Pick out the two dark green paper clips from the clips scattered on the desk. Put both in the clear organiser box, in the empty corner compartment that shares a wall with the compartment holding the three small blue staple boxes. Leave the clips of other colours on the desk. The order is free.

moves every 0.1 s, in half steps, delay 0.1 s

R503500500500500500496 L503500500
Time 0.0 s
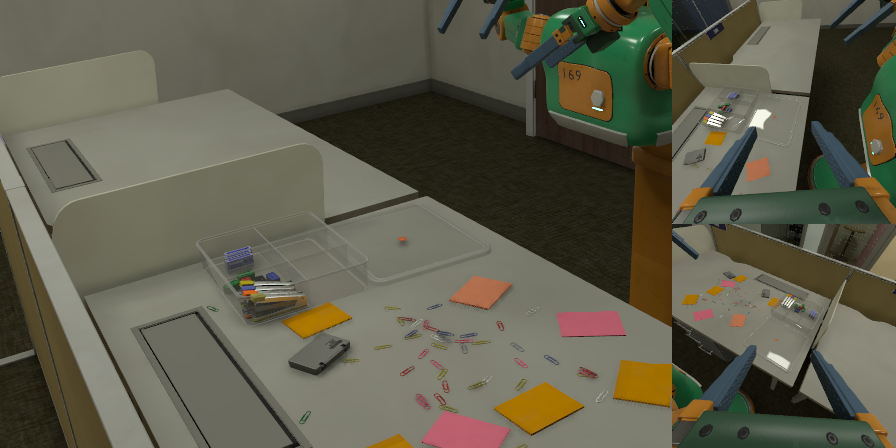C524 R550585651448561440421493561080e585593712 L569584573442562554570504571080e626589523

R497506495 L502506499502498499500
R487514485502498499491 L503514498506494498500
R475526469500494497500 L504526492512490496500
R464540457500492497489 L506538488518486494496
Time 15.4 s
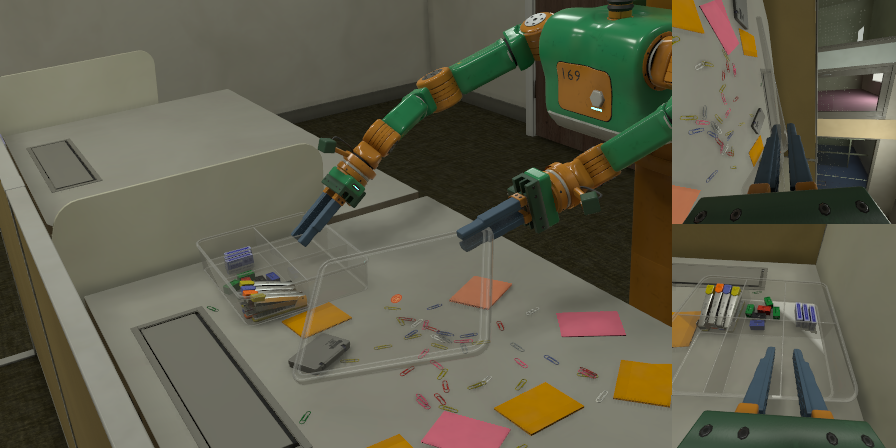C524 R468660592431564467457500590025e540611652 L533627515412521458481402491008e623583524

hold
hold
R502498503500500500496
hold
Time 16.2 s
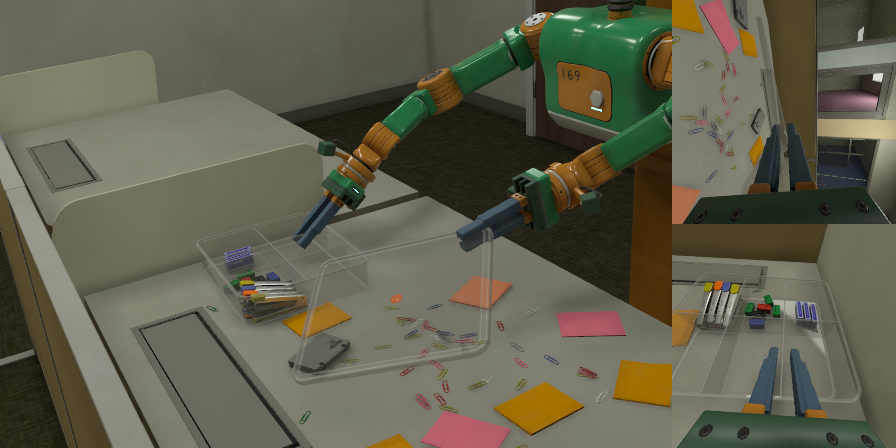C524 R468661592431564467457500590014e540611652 L533627515412521458481402491008e623583524

R502498503500500500496
hold
R503500500500500500497
hold
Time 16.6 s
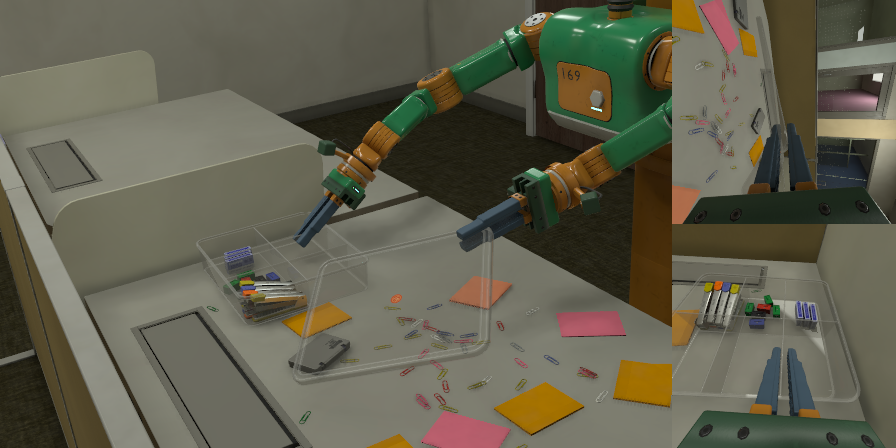C524 R468660592431564467457500590003e540611652 L533627515412521458481402491008e623583524

R502498503498500501497
hold
hold
hold
hold
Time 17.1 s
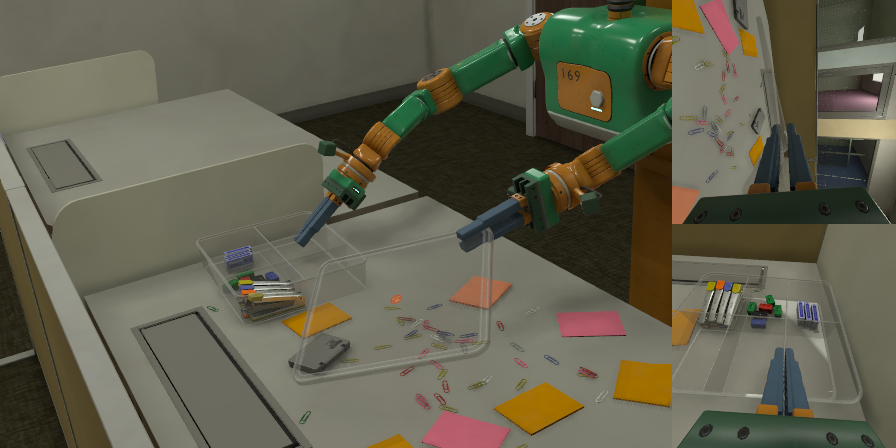C524 R468661592431564467456499590002e540611652 L533627515412521458481402491008e623583524

R503498500498500501506
R504498502
hold
hold
R502498503
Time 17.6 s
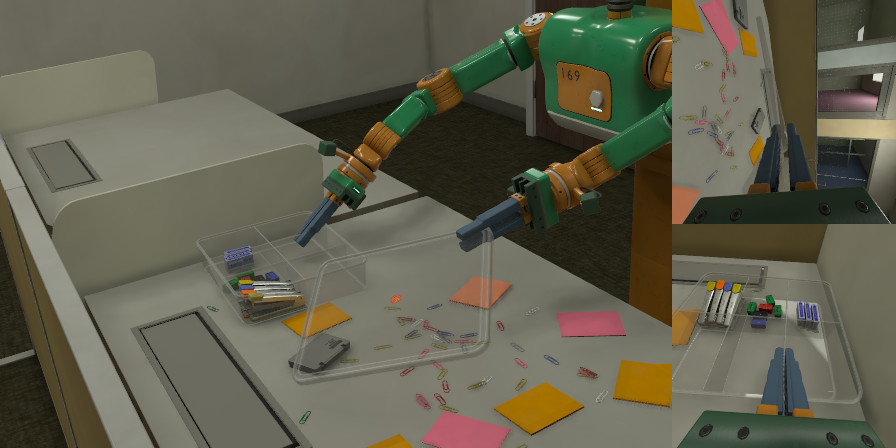C524 R468661592431564467456499590002e540611652 L532627515412521458481402491008e623583524

hold
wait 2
R506498505
R512496506
R516498508
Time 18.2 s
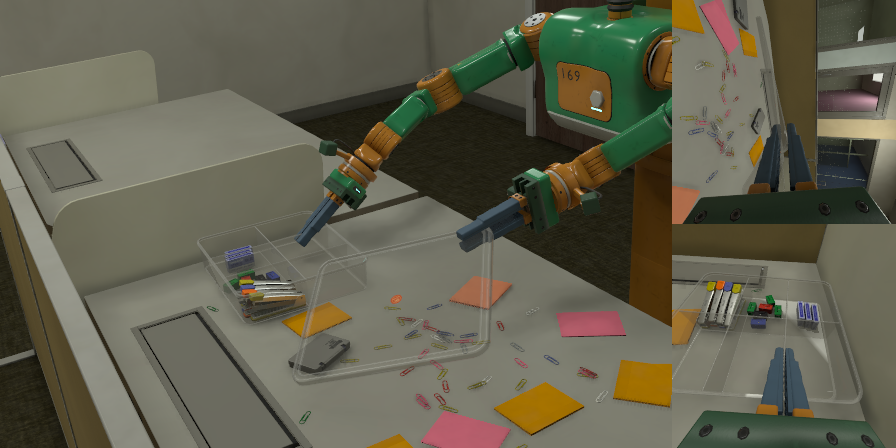C524 R468661593430564467457499590002e540611653 L532627515412521458481402491008e623583524

R520498510
R524498513
R528498515
R533498518
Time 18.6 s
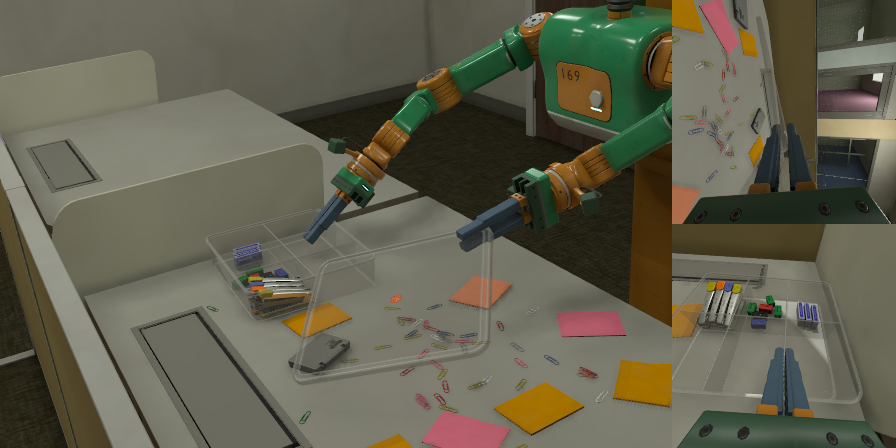C524 R473660595430563467457499590002e540613659 L532627515412521458481402491008e623583524

R539498521500500497500
R546498524 L502498503498498501500
R551500527
R556502531504500492500 L503498500
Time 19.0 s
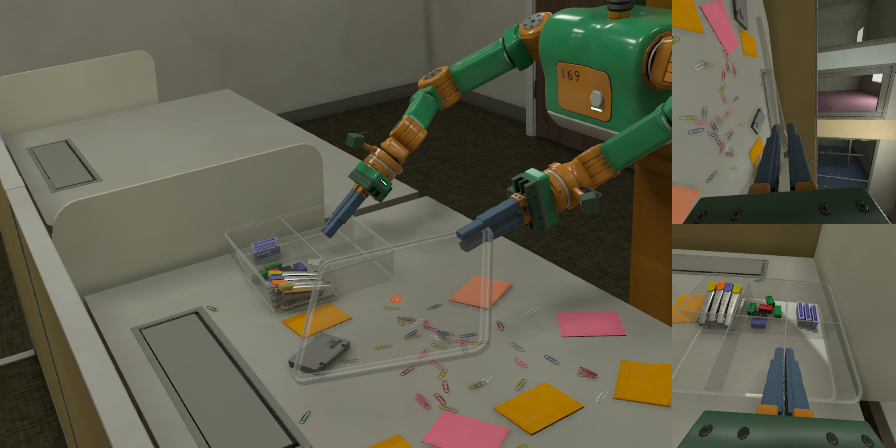C524 R481660599430563467457500590002e541614665 L532627515412521457481402491008e622583524

R563504534507500485500
R566504534507500485500e503486532
R569502535506500484500
R570504536507500483500
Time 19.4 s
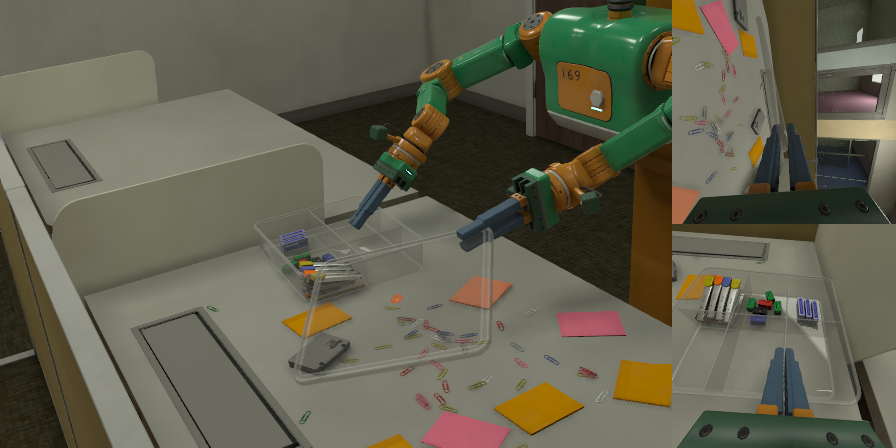C524 R497660608436571470457499590002e543612676 L533627515412521457481402491008e622583524

R570504536507500483500
R568504537506500484500
R564504535507500485500
R561504530507500485500
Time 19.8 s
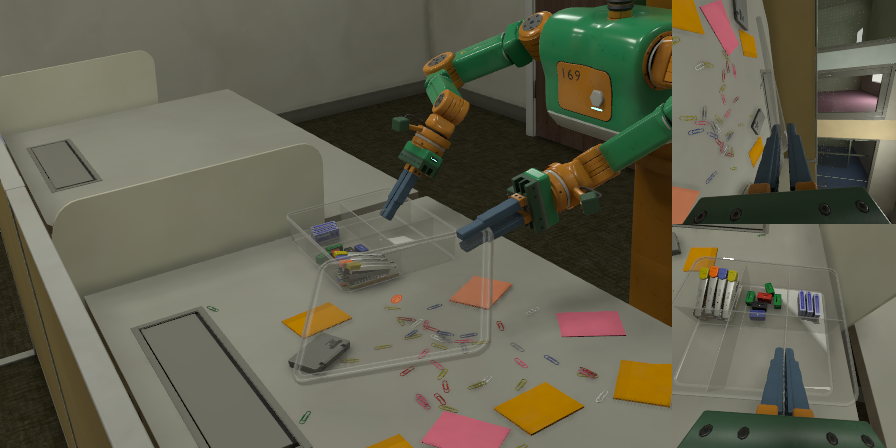C524 R509660614442577473457500590002e545610681 L533627515412521457481402491008e622583524

R555504529505500487500
R549504527505500487500
R543504523505500489500
R537504518505500489500
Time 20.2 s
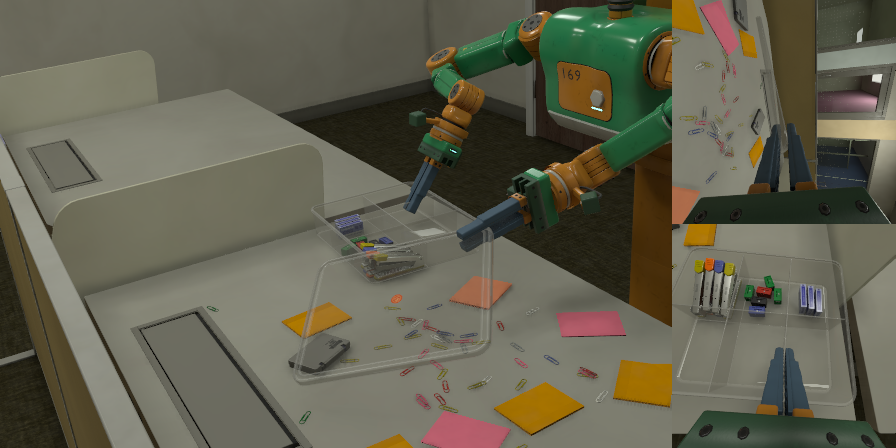C524 R520661620449582476457500590002e547609685 L533627515412521457481402491008e622583524

R530504515
R526504513503500493500
R523504511503500493500
R516504508503498493500
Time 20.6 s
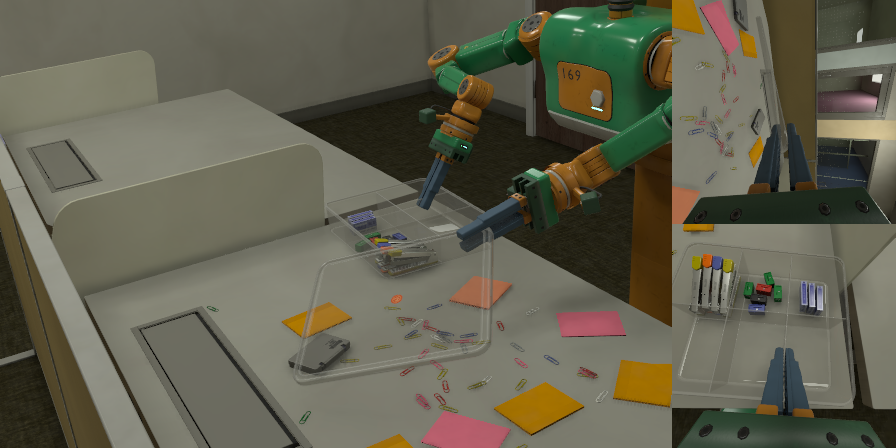C524 R527661623452585478457500590002e548608687 L533627515412521457481402491008e622583524

R515504507
R511504505502500496500
R505504504
hold
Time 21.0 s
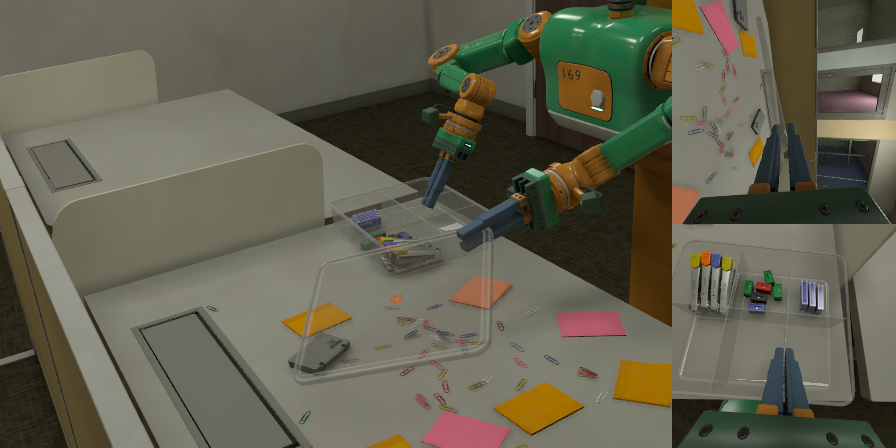C524 R528661624454586478457500590002e548608688 L533627515412521457481402491008e622583524

hold
R502506503e497494500
Re499490498 L501500502e496496501
Re502488499 Le491492501
R501506502e503484498 Le488488501
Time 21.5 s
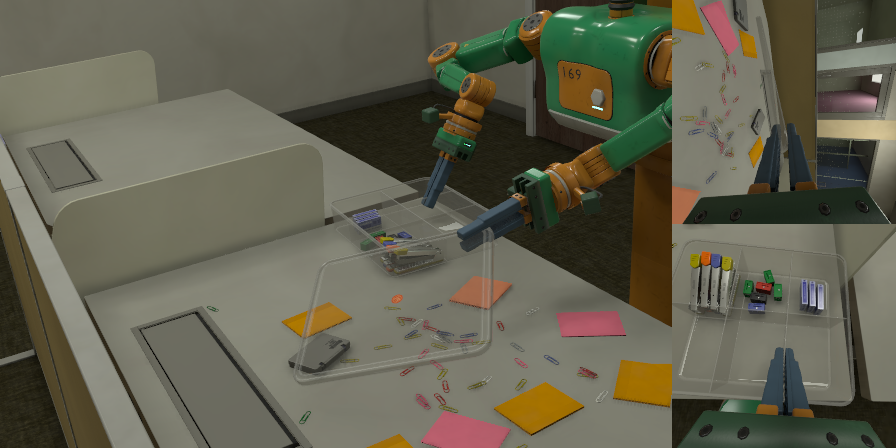C524 R528661624454586478457500590002e548607688 L533627515412521457481402491008e622583524

Re503480498 Le487486502
Re503478498 Le487486502
Re505480497 Le488486501
R501504502e503482498 L501500502e490486503
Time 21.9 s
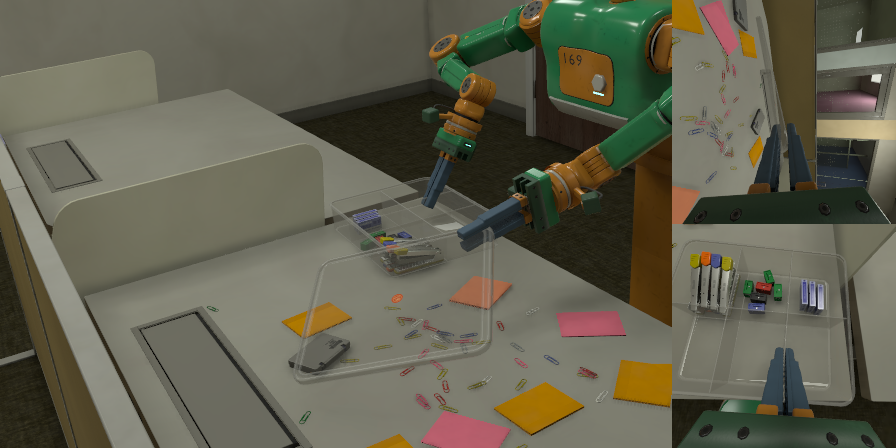C524 R528661624454586478457500590002e549602687 L533627515412521457482402491008e618579524

Re502486499 L501498502e494488502
hold
hold
hold
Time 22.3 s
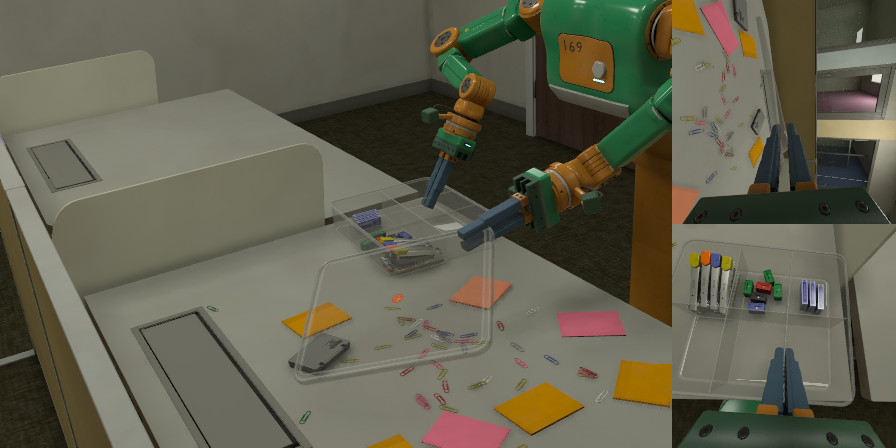C524 R528661624454586478457500590002e550600687 L533627515412521458481402491008e617578525

L501498502
hold
hold
L498504487502500499500
Re499498498 L494510470505500497500e512510496
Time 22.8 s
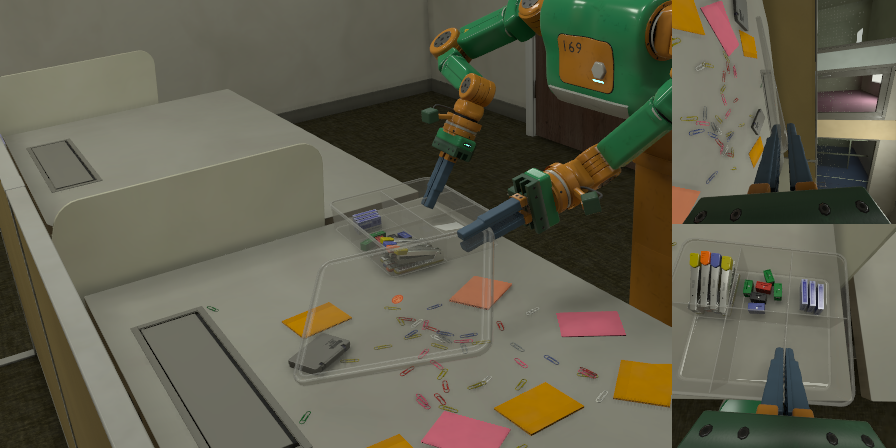C524 R528661624454586478457500590002e550600687 L532627514412521458481402491008e617578525

L491516460507498495500e515518497
L491520457507498495500e513522498
L494522470505498497500e507524500
L498522484
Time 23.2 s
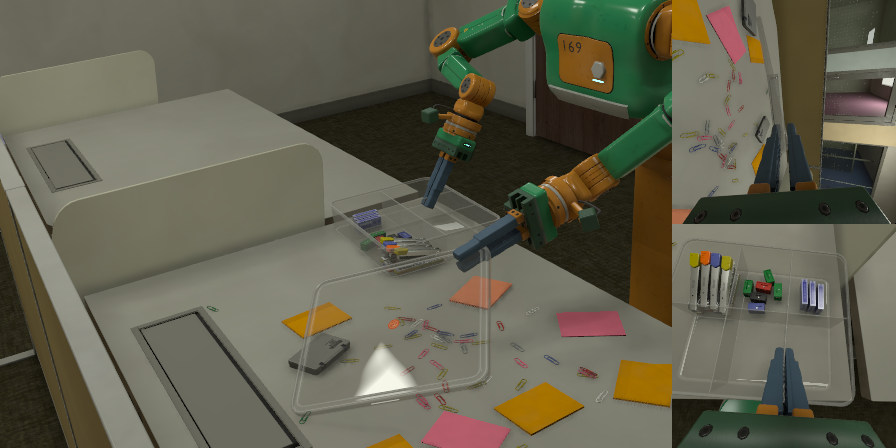C524 R529661624454586478457500590002e550600687 L530632505413527458477404485009e620582524

L501514494502498499500
L499506498502498496500
L497504500503500493500e504502499
L497504500504500495500
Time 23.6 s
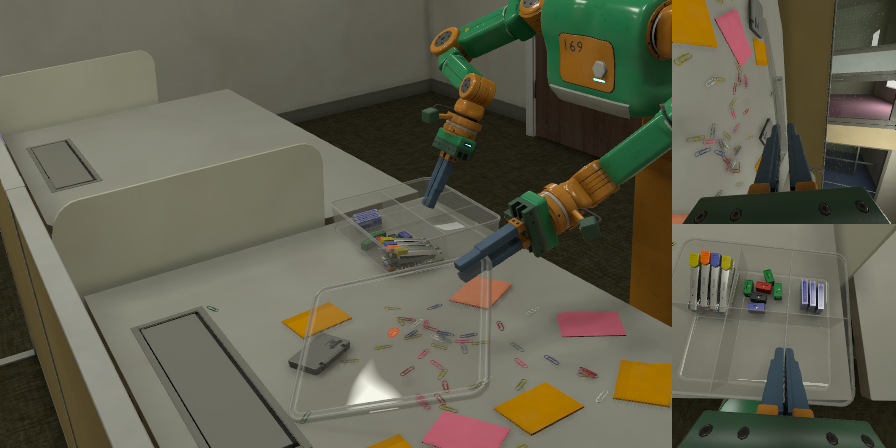C524 R529661624454586478457500590002e549600687 L530634504414530458475405484008e621584524

hold
L497502500
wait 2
L502502499
L506500498
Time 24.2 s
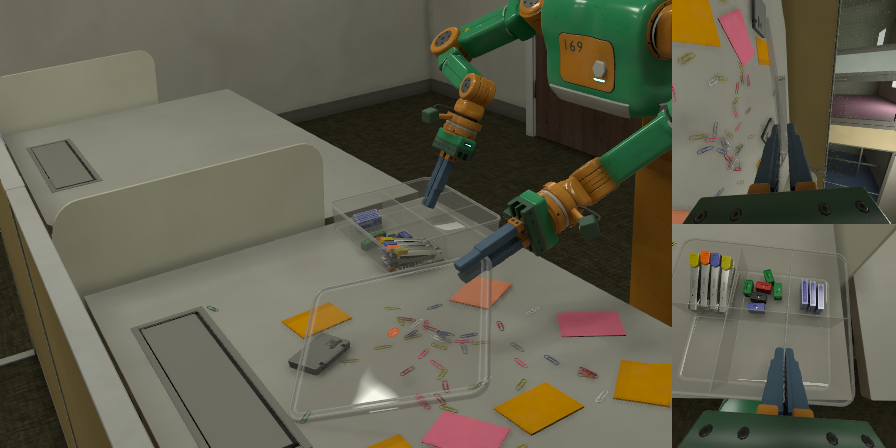C524 R529661624454586478457500590002e549600687 L530634504415531458474405482009e621584524

L513500501
L519498506
L521498509
L521498512502500499500
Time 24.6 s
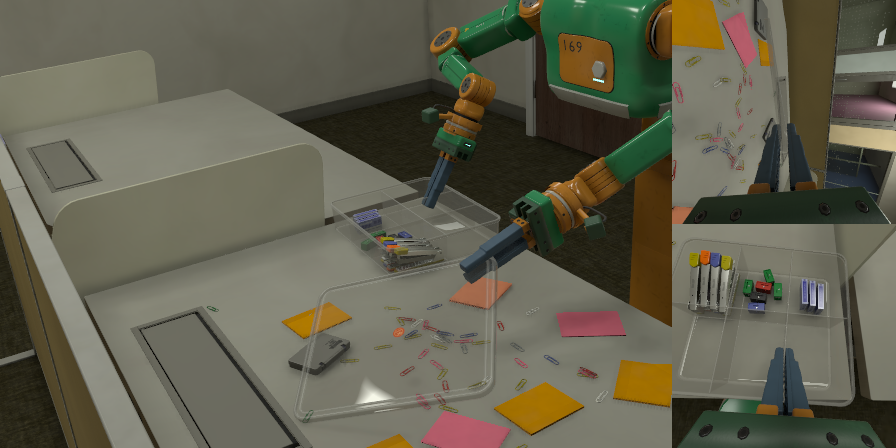C524 R529661624454586478457500590002e550600687 L534634505415531458474405482009e624583523

L522498514
L522498514502500499500
L521496512502500499500
L520496510503500500500
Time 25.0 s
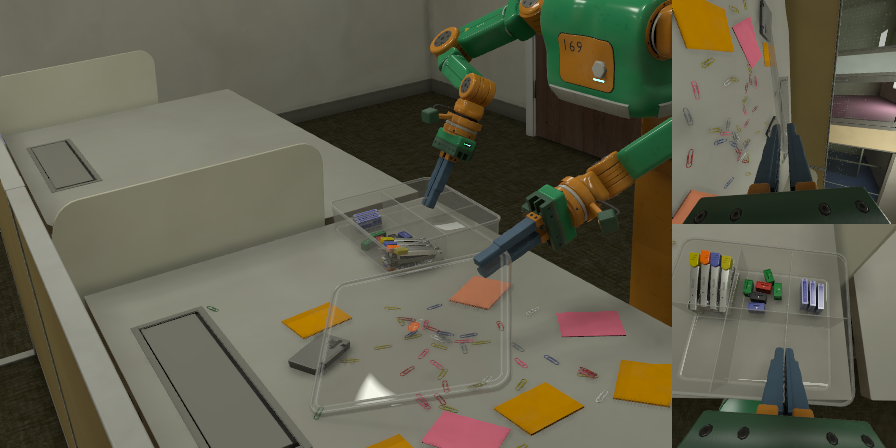C524 R529661624454586478457500590002e549600687 L538634507415532458473405481009e628583523

L517496510503502500500
L515498511502502499500
L511498509
L509498506
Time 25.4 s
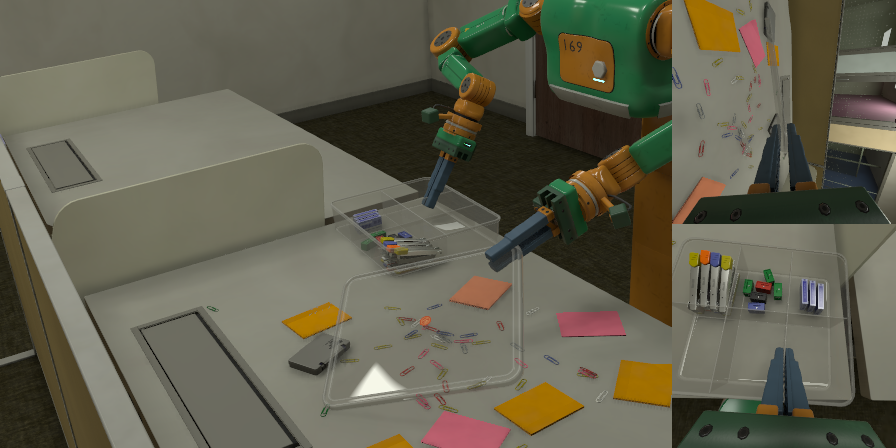C524 R529661624454586478457500590002e549600687 L542633509415533460473406480009e632582522

hold
hold
L501500502501500502500
hold
